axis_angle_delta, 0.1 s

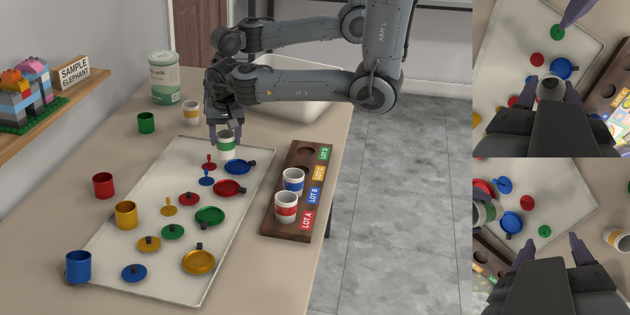R 387 -151 115, 11 14 -98, 76 -65 -1, 69. L 352 -11 115, 3 -26 -97, -99 -12 0, 53. Base. Camera 222 1244 830, 7 -85 -52, -100 -8 -1

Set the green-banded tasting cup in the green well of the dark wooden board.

right position: 2.8 -4.2 -0.1; rotation: -0.44 0.32 -0.84 4.7
left position: -4.7 -2.4 0.0; rotation: 0.00 0.02 -1.00 7.1; gripper: 4.7
